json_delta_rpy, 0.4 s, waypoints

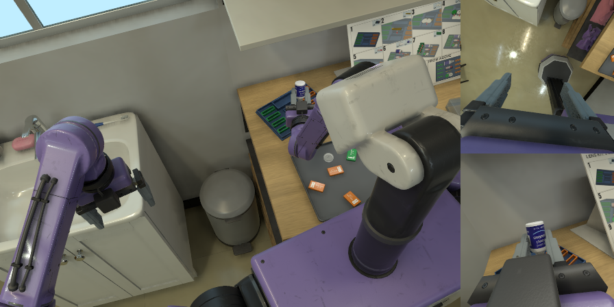R 656 -223 928, 89 -45 -3, -45 -89 0, 31. L 340 341 1205, 0 0 -100, 0 -100 0, 94. Base. Camera -71 197 1827, 56 -12 -82, -39 -91 -14

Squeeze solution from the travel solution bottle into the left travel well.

{"right": {"position": {"x": -0.1, "y": 0.0, "z": 0.1}, "grip": 0.01}, "left": {"position": {"x": -0.1, "y": -0.1, "z": 0.1}}}
